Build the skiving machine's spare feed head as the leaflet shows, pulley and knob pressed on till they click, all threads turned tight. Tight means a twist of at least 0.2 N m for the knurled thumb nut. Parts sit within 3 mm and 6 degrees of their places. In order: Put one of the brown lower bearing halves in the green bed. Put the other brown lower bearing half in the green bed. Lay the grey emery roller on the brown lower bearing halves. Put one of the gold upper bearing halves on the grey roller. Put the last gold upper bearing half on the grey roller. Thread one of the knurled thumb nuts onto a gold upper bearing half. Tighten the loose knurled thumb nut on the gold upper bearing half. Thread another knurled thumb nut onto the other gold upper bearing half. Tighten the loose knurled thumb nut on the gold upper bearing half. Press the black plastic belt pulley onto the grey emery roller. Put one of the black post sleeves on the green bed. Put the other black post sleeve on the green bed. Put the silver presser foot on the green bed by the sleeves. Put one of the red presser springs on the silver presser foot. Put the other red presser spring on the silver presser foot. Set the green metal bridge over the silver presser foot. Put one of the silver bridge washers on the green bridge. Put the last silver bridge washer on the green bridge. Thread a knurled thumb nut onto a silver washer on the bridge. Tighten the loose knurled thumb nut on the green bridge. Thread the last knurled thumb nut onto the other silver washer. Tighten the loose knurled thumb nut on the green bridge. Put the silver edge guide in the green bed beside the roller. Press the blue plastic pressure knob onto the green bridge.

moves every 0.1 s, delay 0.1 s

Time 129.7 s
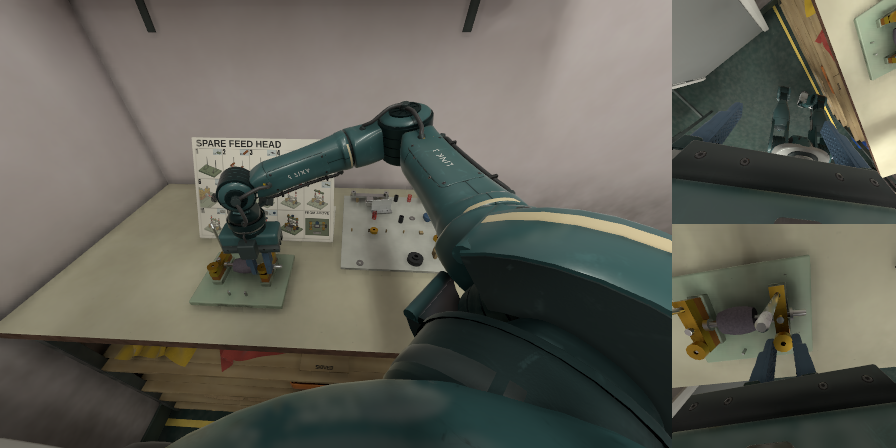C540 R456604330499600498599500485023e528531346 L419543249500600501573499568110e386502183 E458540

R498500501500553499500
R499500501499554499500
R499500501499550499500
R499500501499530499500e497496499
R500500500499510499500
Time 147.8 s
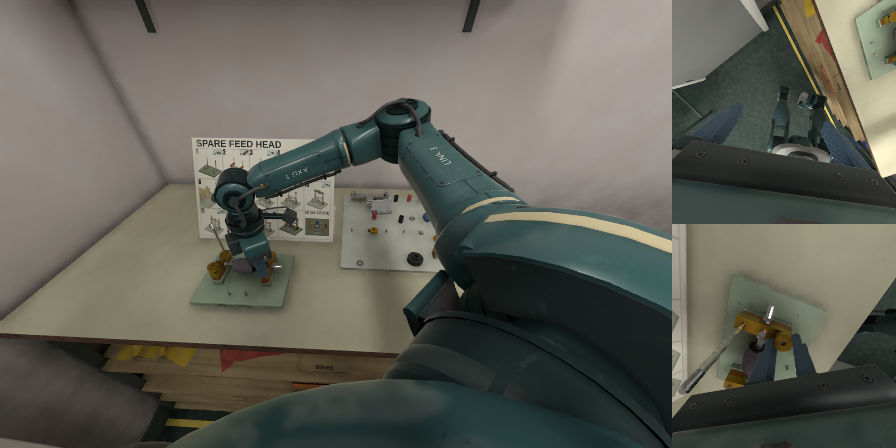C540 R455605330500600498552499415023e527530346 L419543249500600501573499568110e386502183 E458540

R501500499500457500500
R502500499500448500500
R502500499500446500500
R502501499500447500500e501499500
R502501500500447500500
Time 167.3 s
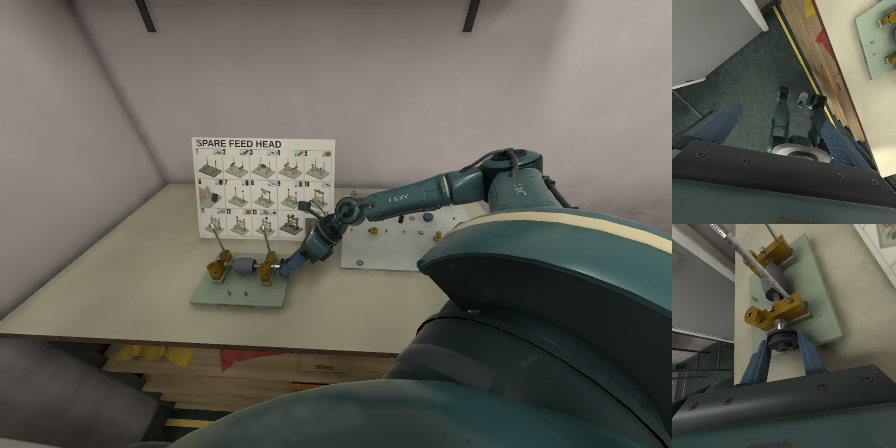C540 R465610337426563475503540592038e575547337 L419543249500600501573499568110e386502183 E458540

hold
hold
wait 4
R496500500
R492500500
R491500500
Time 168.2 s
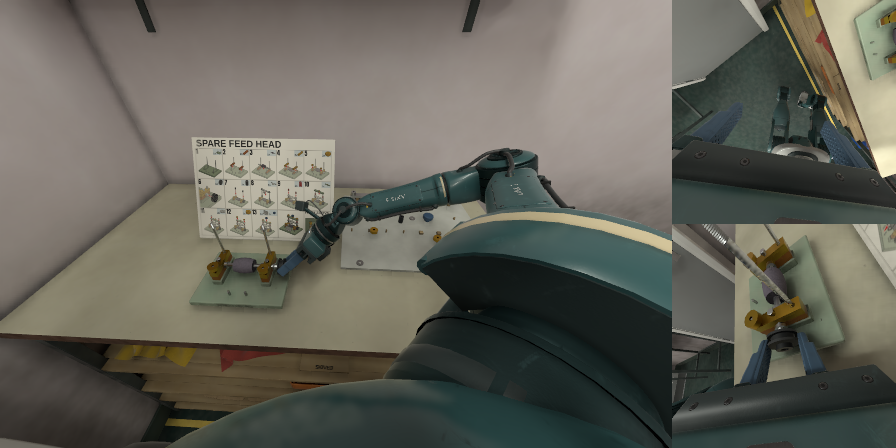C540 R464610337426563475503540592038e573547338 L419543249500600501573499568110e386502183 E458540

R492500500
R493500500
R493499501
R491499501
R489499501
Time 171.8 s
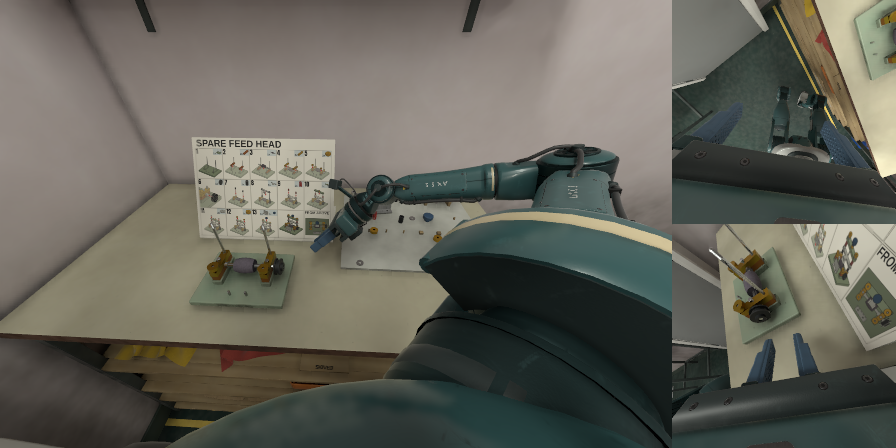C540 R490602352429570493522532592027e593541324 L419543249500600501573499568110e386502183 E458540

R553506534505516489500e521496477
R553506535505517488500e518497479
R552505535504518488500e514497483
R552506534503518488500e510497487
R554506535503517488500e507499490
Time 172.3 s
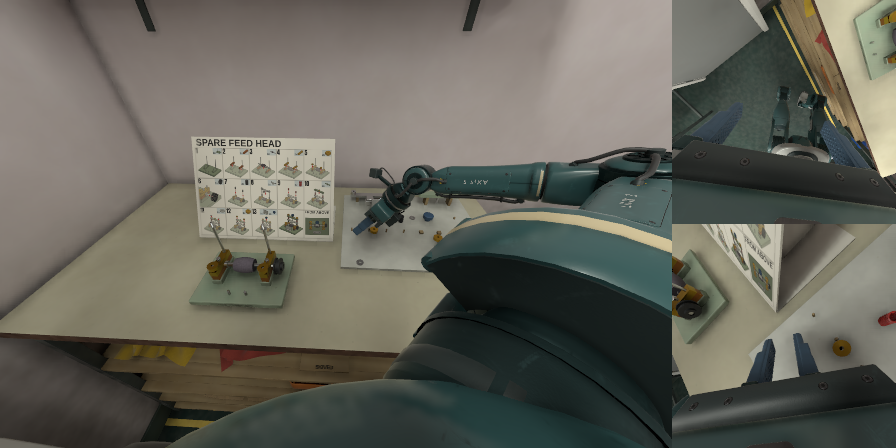C540 R519605371448583519556516581027e602538313 L419543249500600501573499568110e386502183 E458540

R553506534502516489500
R552506533501515490500
R549505531500512491500
R541504526500509494500
R532504521500506496500
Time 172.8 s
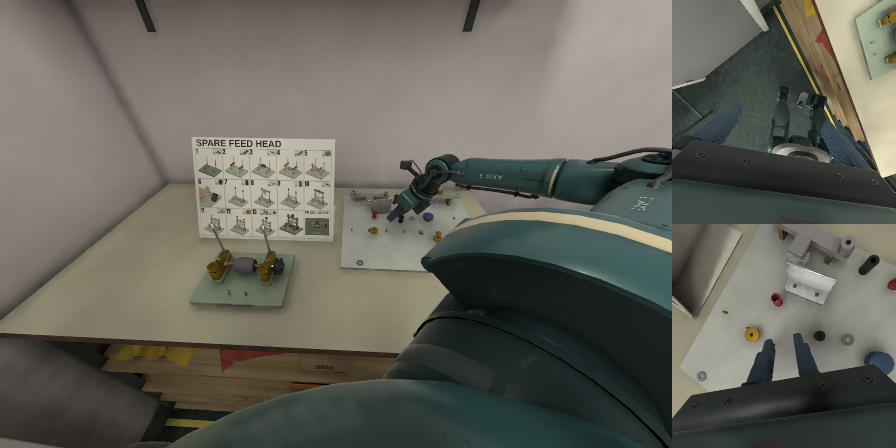C540 R546608389469590531576504565027e603538311 L419543249500600501573499568110e386502183 E458540

R522502515501503497500
R514501509
R506501504
hold
R500500500
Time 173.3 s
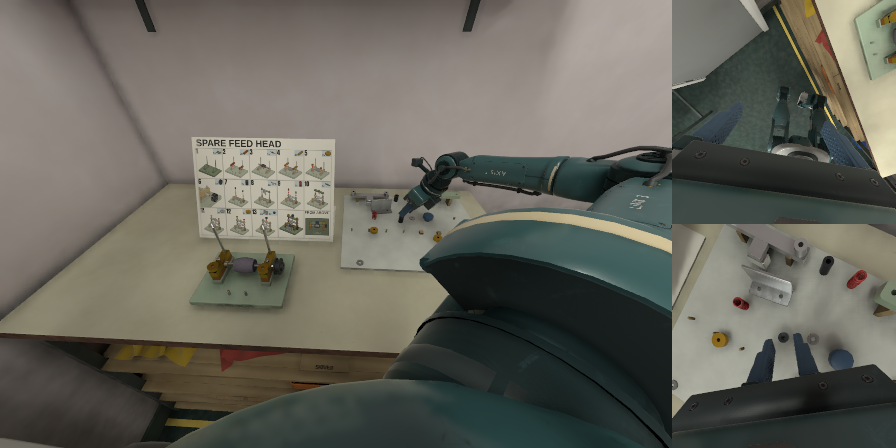C540 R553609393472590533578501563027e603538312 L419543249500600501573499568110e386502183 E458540

hold
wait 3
R497504503499499500500
R494508505
R495513504499498500500
R498516501
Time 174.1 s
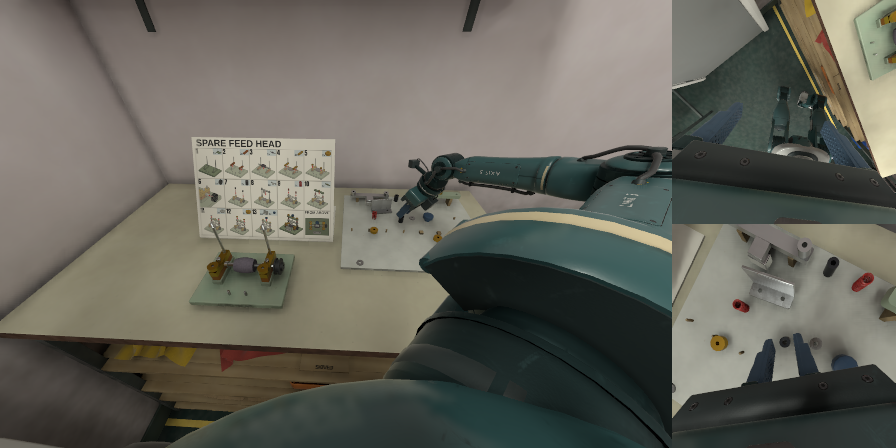C540 R551612395472591531577502564027e601538315 L419543249500600501573499568110e386502183 E458540

R499513500
R500507500
R500503500
R500501500
hold
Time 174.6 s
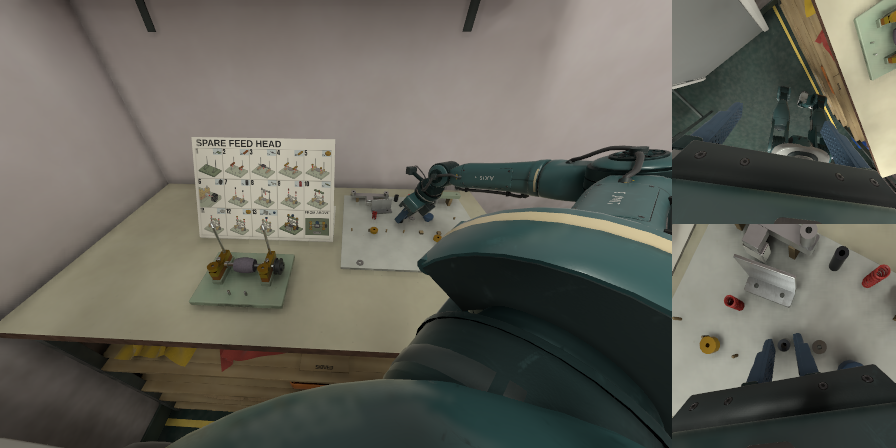C540 R551616395471591531577502564027e600539316 L419543249500600501573499568110e386502183 E458540

R500500500500500500473
hold
hold
hold
hold
hold
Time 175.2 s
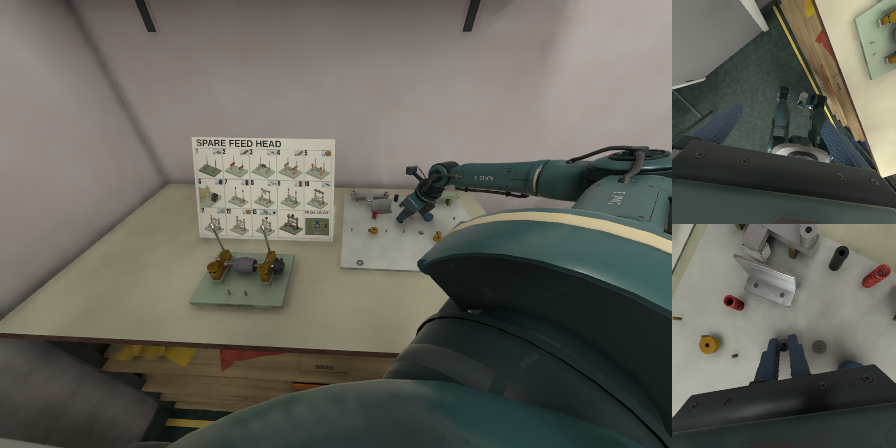C540 R551616395471591531577502564014e600539316 L419543249500600501573499568110e386502183 E458540

R499492499
R495483498
R483480494
R470481488500501500500
R459483484500502500500
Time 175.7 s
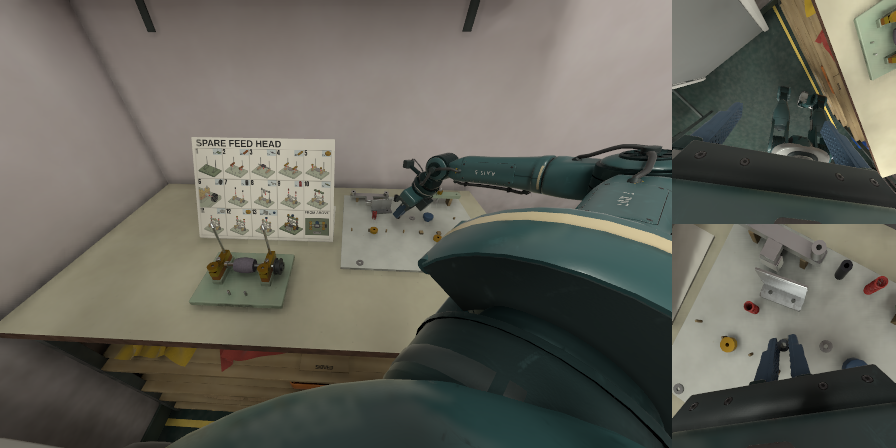C540 R544609392472591531577502564014e601538315 L419543249500600501573499568110e386502183 E458540

R451484480500502500500
R447485479500503500500
R446486479500503500500
R446486478499503500500
R445485478499503500500
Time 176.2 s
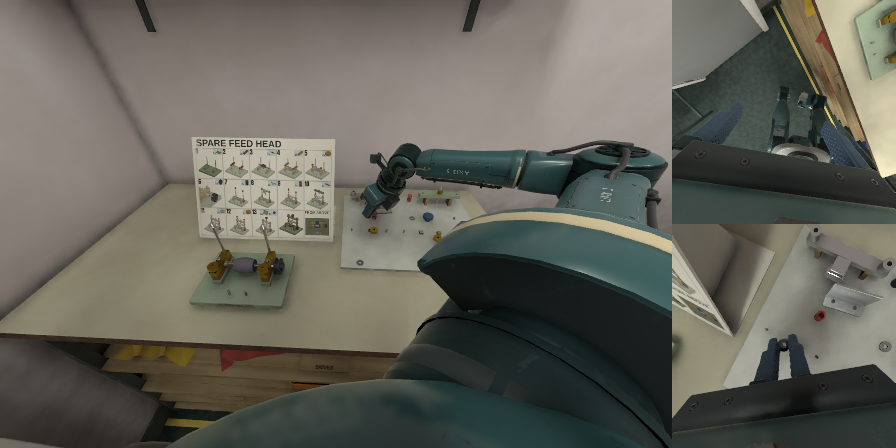C540 R516600380474591532580502560014e594540323 L419543249500600501573500568110e386502183 E458540

R445484478500503500500
R446485478500503501500e467502528
R445485478500504501500e460498529
R446484479500504500500
R446485478500503500500
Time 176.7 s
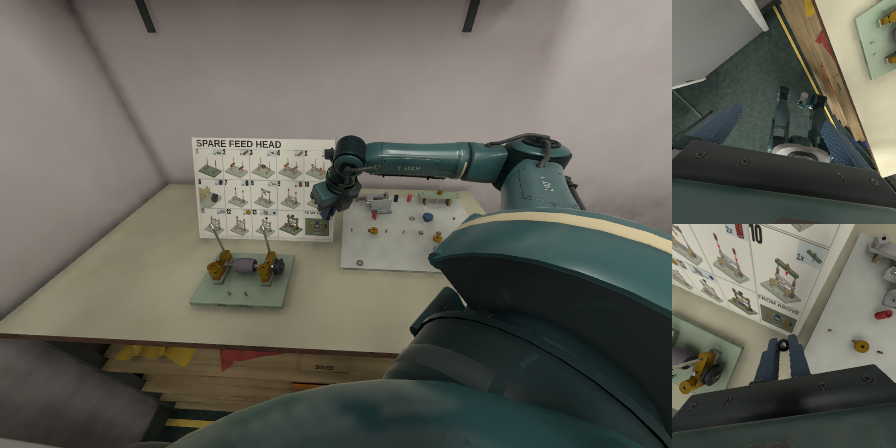C540 R486591367476591534584502554014e573541338 L419543249500600501573500568110e386502183 E458540

R446485478500503500500
R446485478500503500500
R445485477500503500500e441493514
R446485477500503501500e440491507
R447485478500503501500e440491502
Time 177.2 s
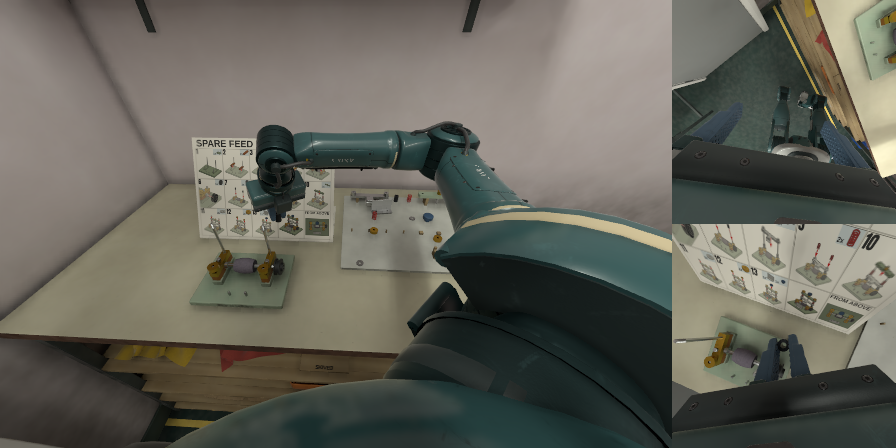C540 R456583355479591535587501549014e542538347 L419543249500600501573500568110e386502183 E458540

R449485479500502500500
R452485480500502500500
R462489484
R471492488
R478494491
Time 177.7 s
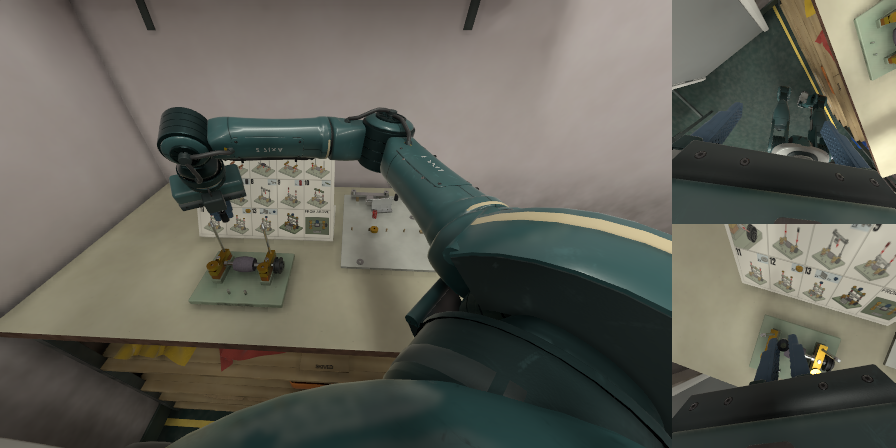C540 R433576345480591536589501547014e517534344 L419542249500600501573499568110e386501183 E458540

R484495493
R492497497
hold
R500500500
hold
hold
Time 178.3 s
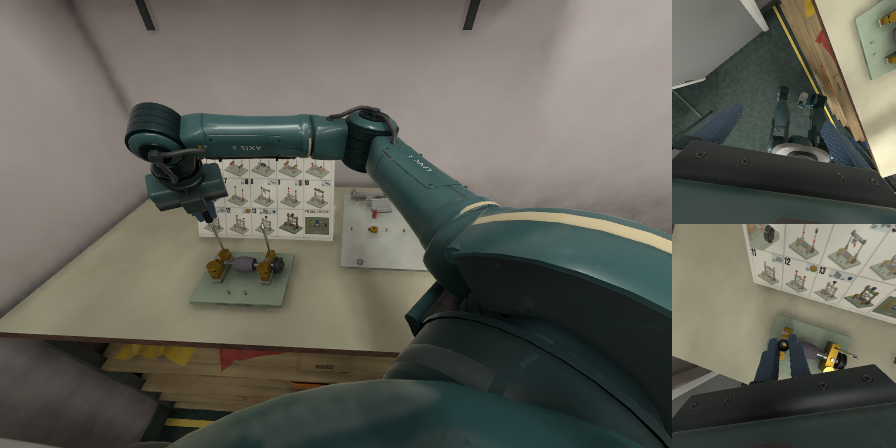C540 R428574343480591536588501547014e512533342 L419542249500600501573499568110e386501183 E458540

hold
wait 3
R498502505
R495505509501500500500
R494505508
R496504506
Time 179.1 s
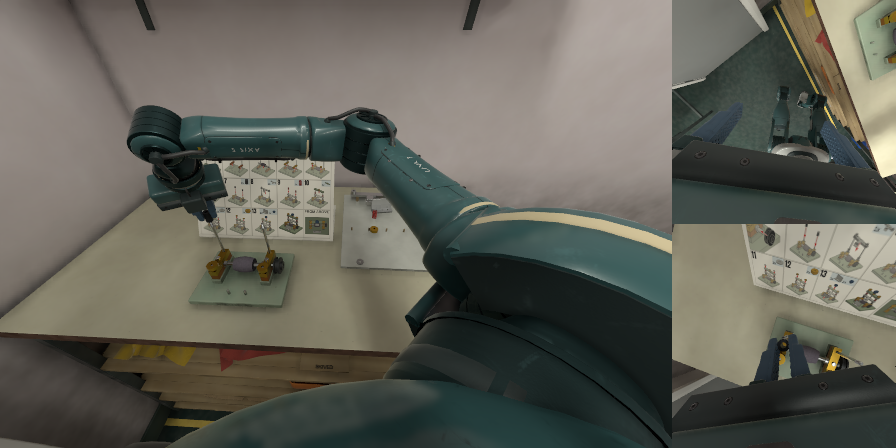C540 R427576346480591536588501547014e511534342 L419542249500600501573499568110e386501183 E458540

R498505503
R500507501
R500509500
R500509500
R500509500
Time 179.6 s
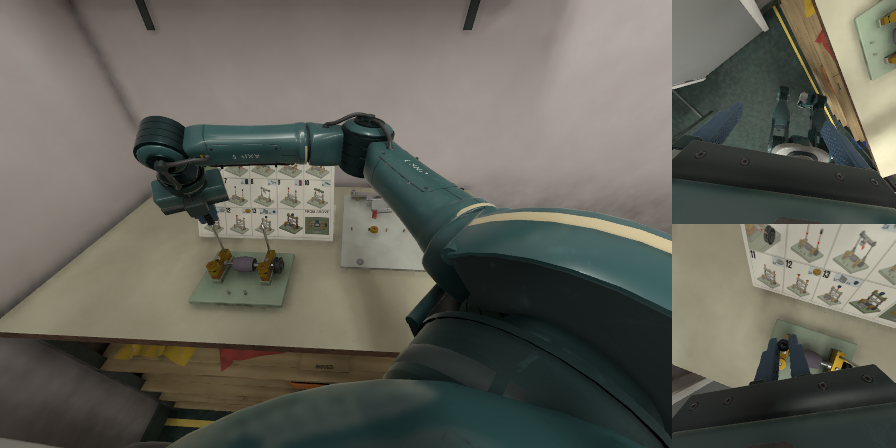C540 R426580347480591536588501547014e511536342 L419542249500600501573499568110e386501183 E458540

R500508500
R500505500
hold
hold
R500508500
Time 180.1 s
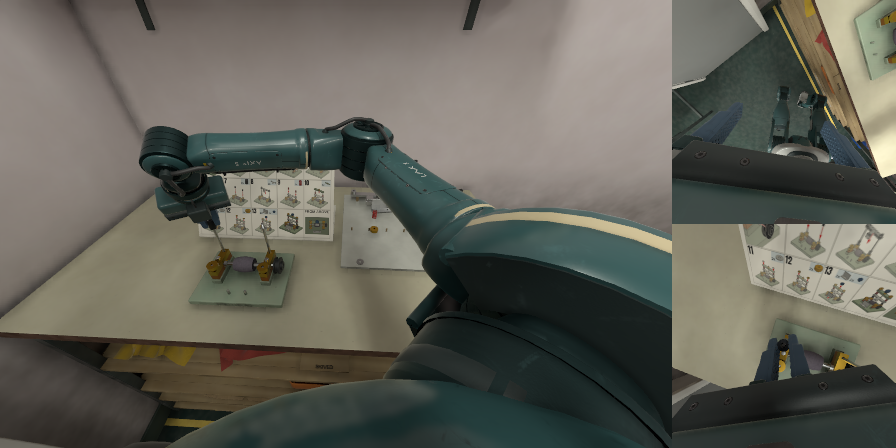C540 R426582347480591536588501547014e511537342 L419542249500600501573499568110e386501183 E458540

R500518500
R500528500
R500533500
R500532500
R500527499
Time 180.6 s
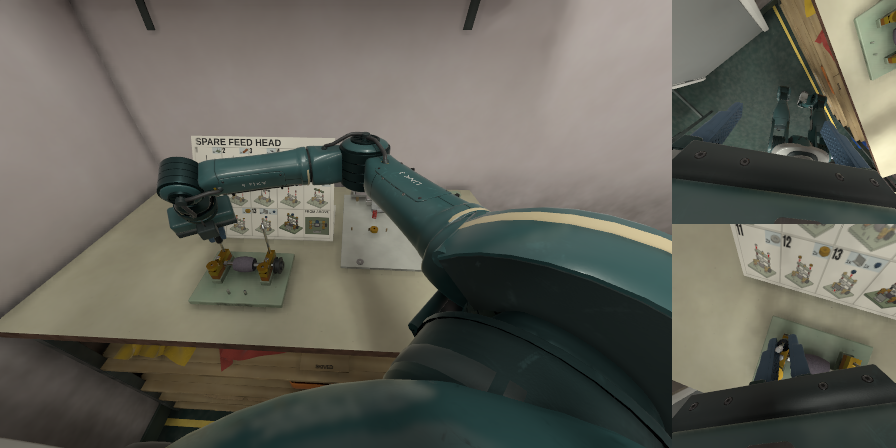C540 R426597347480591536588501547014e511544342 L419542249500600501573499568110e386501183 E458540

R500519499
R500511500
R500505500
hold
R500501500500500499500
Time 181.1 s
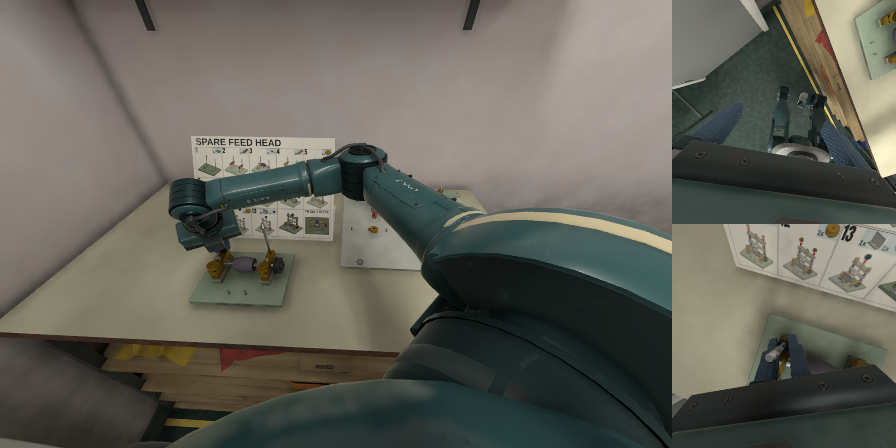C540 R426602347480591536588501547014e511547342 L419542249500600501573499568110e386501183 E458540

hold
hold
R501502500500500500510
hold
R500501500
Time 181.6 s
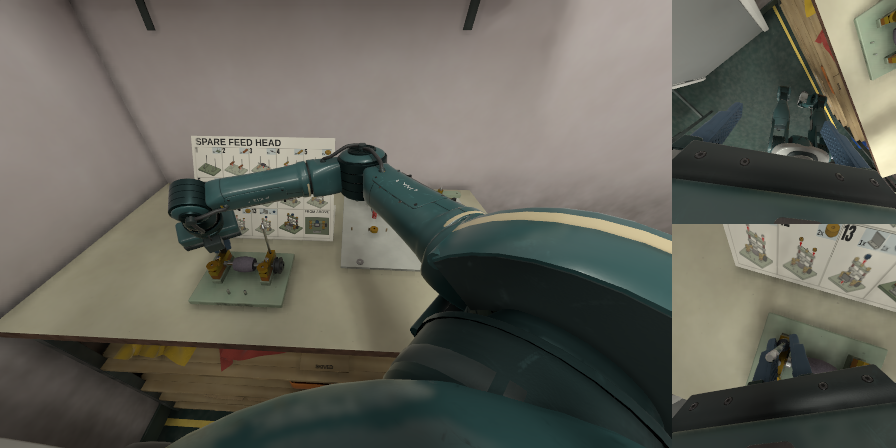C540 R426603346480591536588501547024e511547342 L419542249500600501573499568110e386501183 E458540

hold
hold
hold
R502492497
R504483492
R508473488e506483503
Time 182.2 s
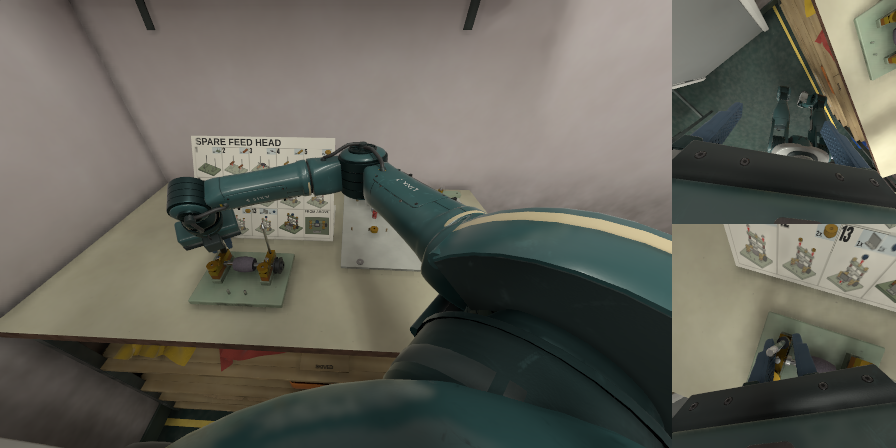C540 R427599345480591537588501547024e511545342 L419542249500600501573499568110e386501183 E458540

R514465488
R526463496500501500500
R539467505499502500503
R547478519499503500500
R550491530500503500500
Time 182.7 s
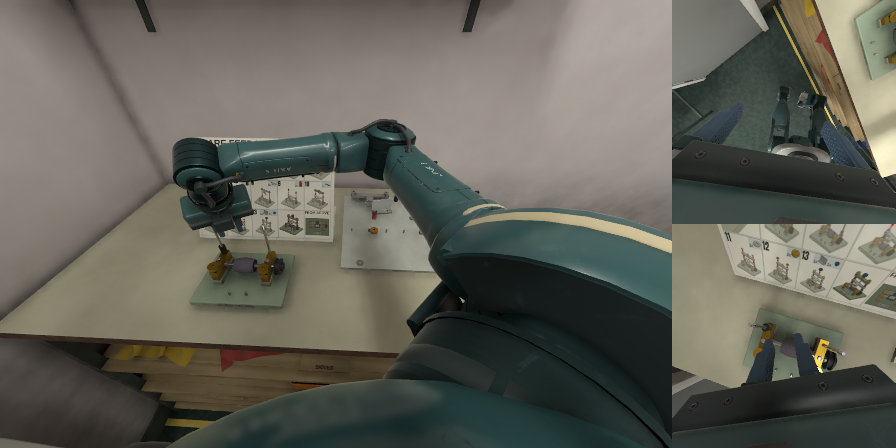C540 R444583346480591537590501544027e527538346 L419543249500600501573499568110e386502183 E458540

R551498535500503499500
R551500536499503499500
R550500536499503500500
R550500536500504500500
R550500535500504499500
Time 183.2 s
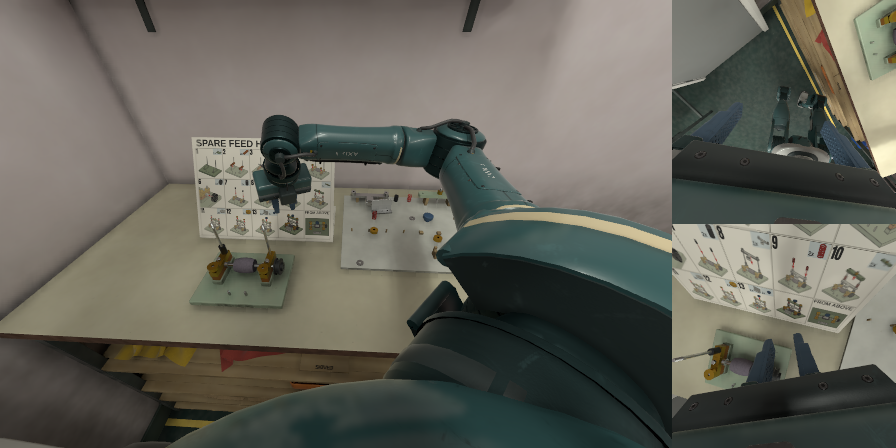C540 R471582366483591538592502539027e556539345 L419543249500600501573499568110e386502183 E458540

R550500535500504499500e540498486
R550500535500504500500e539498485
R550500535500504500500e535500484
R550500535500504500500e530501485
R550500536500504500500e526501485
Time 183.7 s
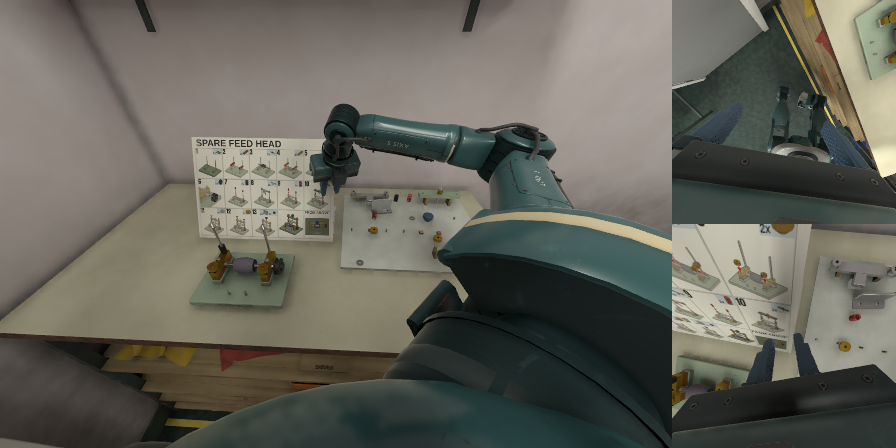C540 R499582385486591538595501532027e577539337 L419543249500600501573499568110e386502183 E458540

R549500535500504500500e521500487
R550500535500504500500
R550500535500504500500
R550500535500504499500
R550499535500503500500
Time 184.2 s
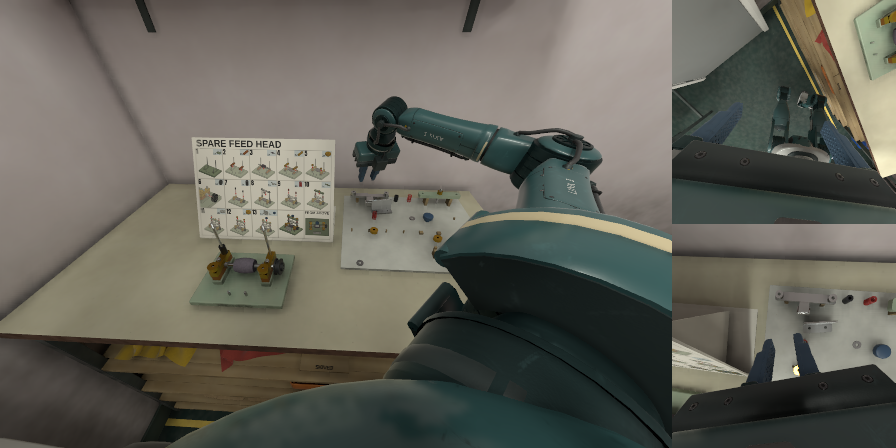C540 R526582405488591539597502525027e585539331 L419543249500600501573499568110e386502183 E458540

R549501534500503500500
R549507534500503500500
R544515532501502500500
R534530525501502499500
R522543516
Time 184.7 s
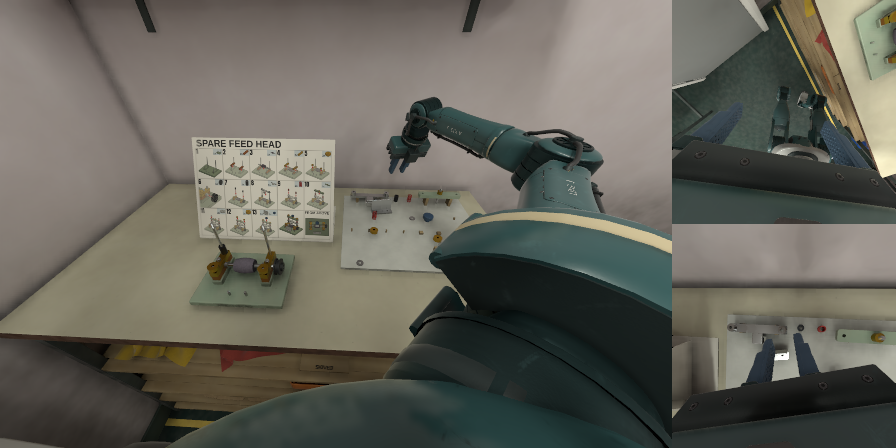C540 R551590423490591539598502520027e584541331 L419543249500600501573499568110e386502183 E458540

R510543508
R503536502
R499525500
R499515500
R499507500
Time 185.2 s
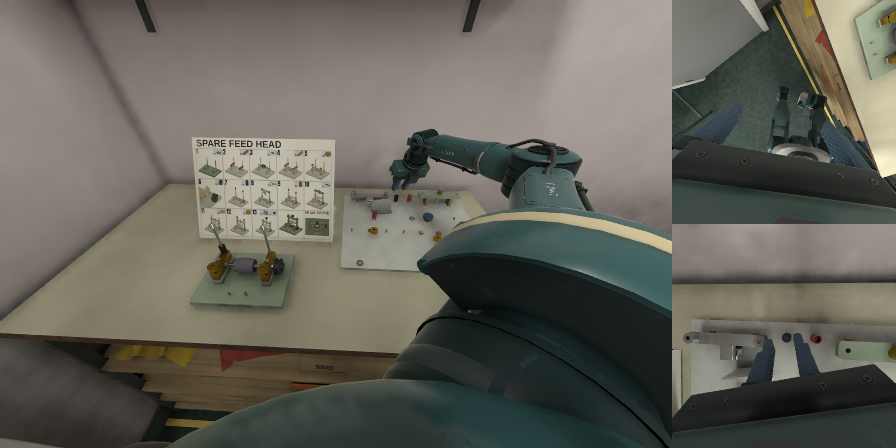C540 R553607425490591540598502520027e582544333 L419543249500600501573499568110e386502183 E458540

hold
hold
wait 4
R500504501
R501508503
R501513504
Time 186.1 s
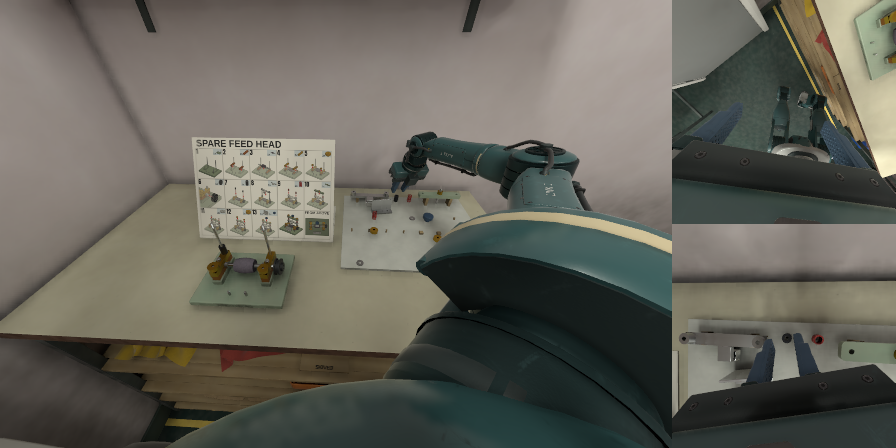C540 R553608426490591540598502520027e581544334 L419543249500600501573499568110e386502183 E458540

R500515504
R499515502
R500513500e497500502
R501509500
R500505501
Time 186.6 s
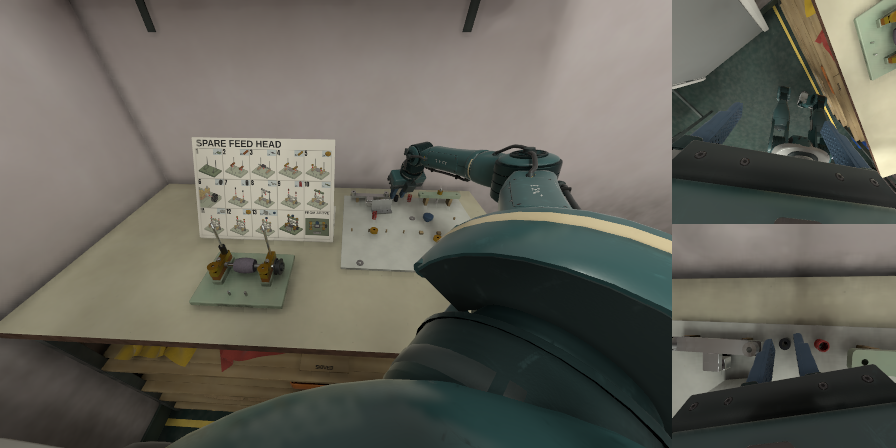C540 R553616427490591539598502520027e579545335 L419543249500600501573499568110e386502183 E458540

hold
hold
R500500500500501500473
hold
hold
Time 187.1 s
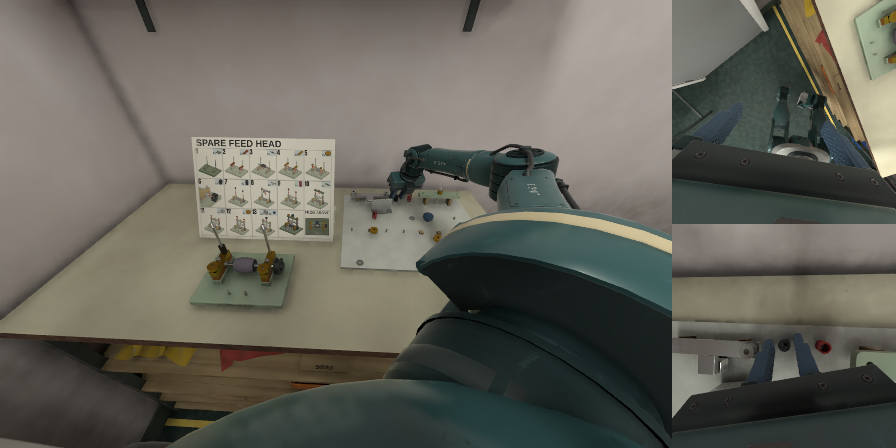C540 R553617427491591540598502519021e578546335 L419543249500600501573499568110e386502183 E458540

hold
hold
hold
hold
hold
R500491499
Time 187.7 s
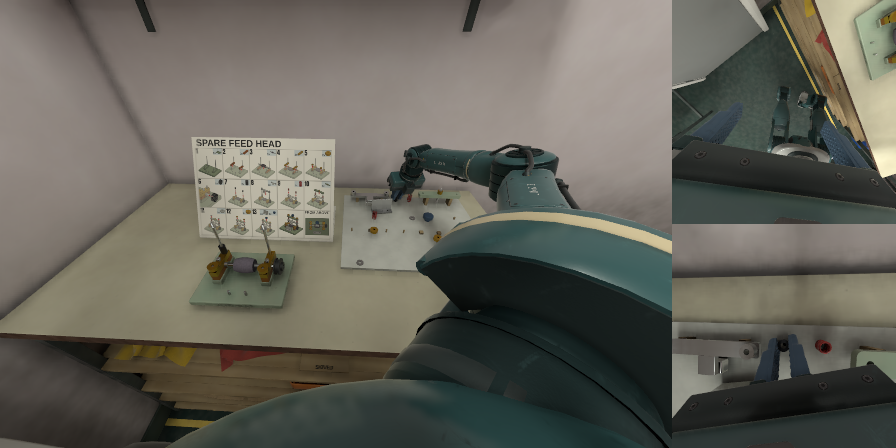C540 R553617427491591540598502519014e578546335 L419543249500600501573499568110e386502183 E458540

R499482498
R496472495500499500500
R490466488
R480467476500499500500
R470473465500498500500
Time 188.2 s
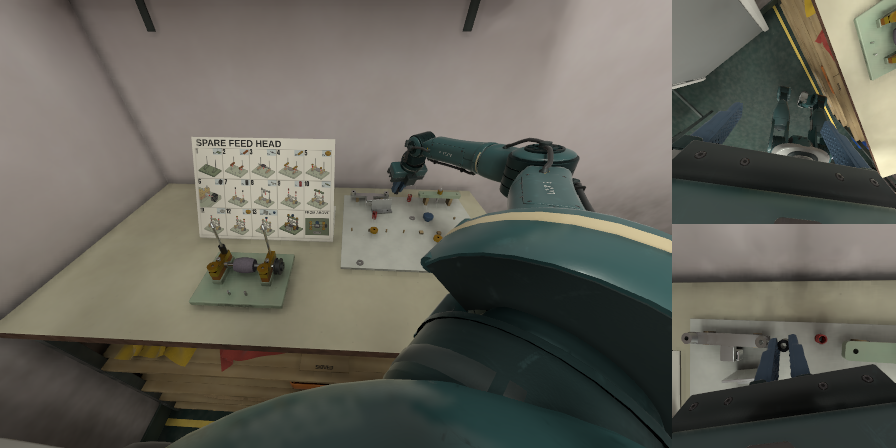C540 R550603423490591540598502520014e585542331 L419543249500600501573500568110e386502183 E458540

R465482458500497500500
R462488455499496500500
R462491454499496501500
R461491454499496501500
R461491454499495500500
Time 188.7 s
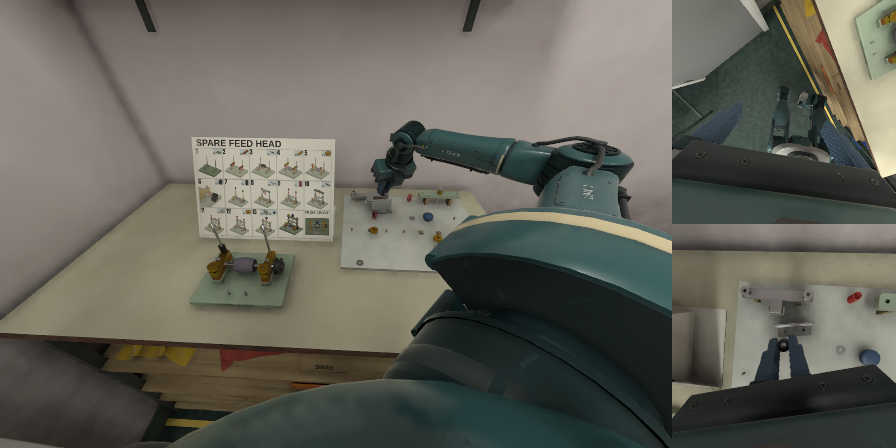C540 R531594399488591540597501526014e592540325 L419543249500600501573499568110e386502183 E458540

R460491454499495500500
R460491454499495500500
R459491455499495500500
R457490458499495500500
R454489460499495500500e475498521 Le500500501
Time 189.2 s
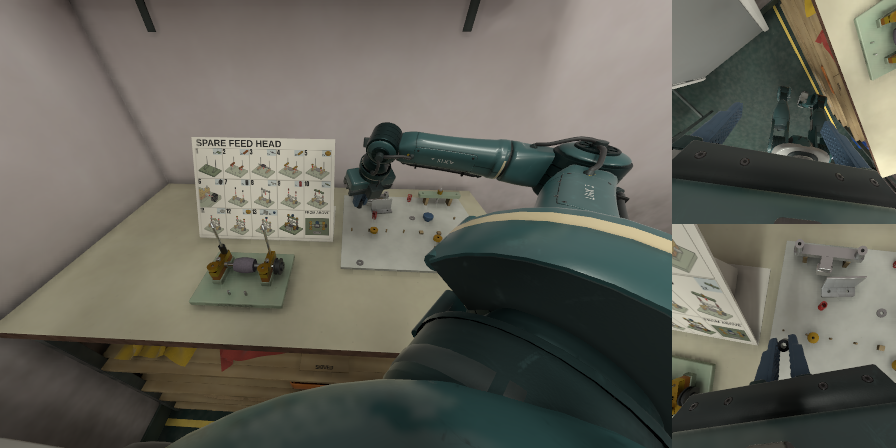C540 R509588373485591538594501535014e588540329 L419543249500600501573500568110e386502183 E458540

R452489465500495500500
R449487468500495500500
R448488471499496500500
R447487472499496500500
R449487474500497500500e447494519
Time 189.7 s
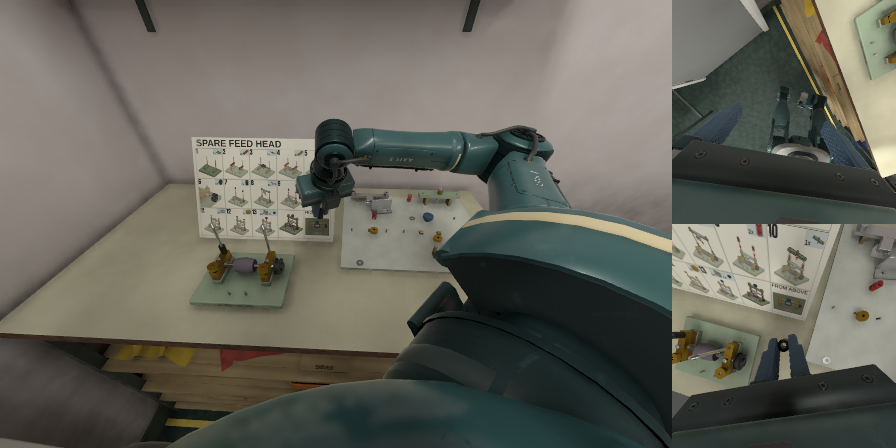C540 R482582355482591536590501543014e564539343 L419543249500600501573500568110e386502183 E458540

R452488475500497501500e449492513
R460490479e457493508
R469492483500499500500e463493504
R478493489e475494502
R487497493e486499501
